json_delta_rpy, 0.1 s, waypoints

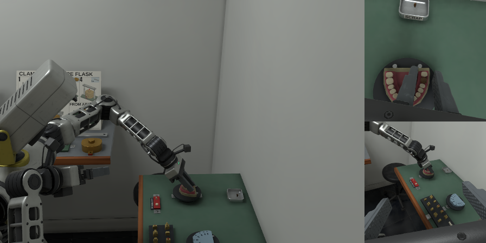R 296 -68 366, 36 85 -39, 90 -20 38, 110. L 536 350 67, 65 1 -76, 1 -100 0, 24. Camera 647 -926 975, -11 89 -44, 99 14 4

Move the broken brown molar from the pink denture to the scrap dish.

{"right": {"position": {"x": 0.0, "y": -0.2, "z": -0.4}}, "left": {"position": {"x": -0.1, "y": -0.2, "z": -2.9}, "rotation": {"roll": 0.1, "pitch": -0.6, "yaw": 0.4}}}
